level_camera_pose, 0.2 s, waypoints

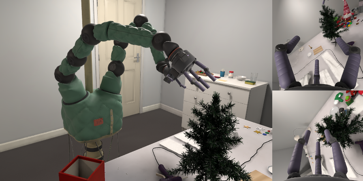R 261 177 739, 66 59 -47, -74 40 -54, 46. L 254 245 1118, 33 14 -93, -94 3 -33, 102. Camera 1413, 0 27 96, 100 -2 0
R565544435566559453426540446046 L564561530533514407406503467102

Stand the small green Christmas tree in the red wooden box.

R566544434566558453426540446046 L563561530533514407406503467102
